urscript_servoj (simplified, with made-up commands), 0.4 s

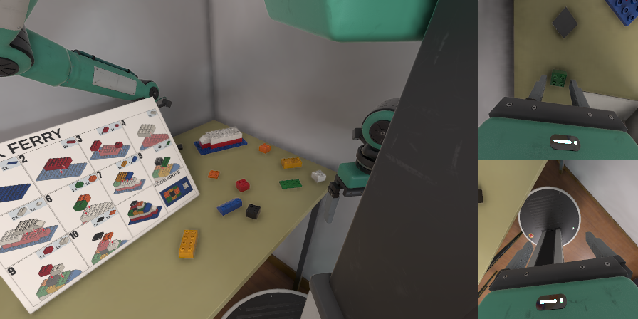R joints -37 16 -40 126 -12 -88 41, 124 -101 108, 0 0 -100, 0 -100 0, 110. L joints 37 46 -70 73 60 -61 -16, 542 388 39, 0 0 -100, -71 -71 0, 47. Torso joints 856. Base. Camera -204 190 491, 82 -11 -56, -12 -99 1
right: servoj([-0.6474, 0.2840, -0.6954, 2.2075, -0.2164, -1.5389, 0.7227])
right: rq_move(0)
left: servoj([0.6454, 0.7971, -1.2244, 1.2708, 1.0454, -1.0692, -0.2871])
left: rq_move(145)
set_torso([0.856])
set_base([0.000, 0.000, 0.0000])

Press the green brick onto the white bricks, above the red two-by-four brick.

left: servoj([0.6317, 0.7663, -1.2263, 1.2137, 1.0390, -1.0376, -0.3071])
set_base([0.000, 0.000, -0.0003])
